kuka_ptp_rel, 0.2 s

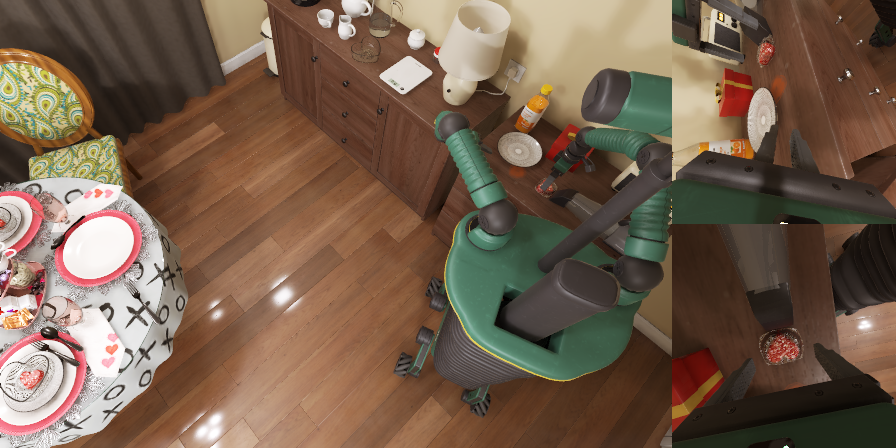R joints -14 55 12 81 -14 45 -38, 536 -1 76, 0 0 -100, -93 36 0, 99. L joints 50 73 23 83 46 48 -49, 567 274 52, 41 -72 -56, -28 49 -83, 22. Torso joints 686. Base. Camera -663 378 1436, 41 20 -89, 44 -90 0

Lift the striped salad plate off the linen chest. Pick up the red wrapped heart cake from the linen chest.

R: PTP_REL {A1 -0.53, A2 4.06, A3 -1.18, A4 -0.47, A5 -0.10, A6 -4.33, A7 2.02}
L: PTP_REL {A1 -4.51, A2 2.76, A3 0.17, A4 -6.70, A5 -0.10, A6 0.33, A7 4.04}
